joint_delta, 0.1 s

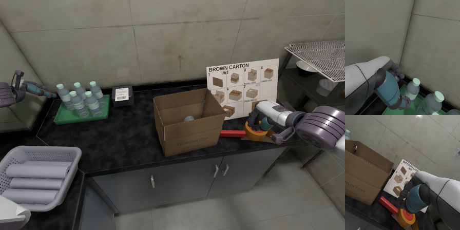R joints 71 57 -69 122 37 -49 43, 665 -121 208, 24 13 -96, 83 48 27, 0, tips 20 51 152, 30 65 155, 6 65 154. L joints 84 99 -98 93 21 -24 144, 561 852 180, 67 -14 -73, -22 -98 -1, 63, tips 21 -16 153, 30 -99 155, 5 -100 154. Torso joints 526. Base. Head 20 46. Camera 156 28 702, 65 24 -72, 35 -94 0

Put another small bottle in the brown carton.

R500500500499500501500500t500502499i501498499m500500500 L498457475454471494564500t500501500m500501500 B500500500
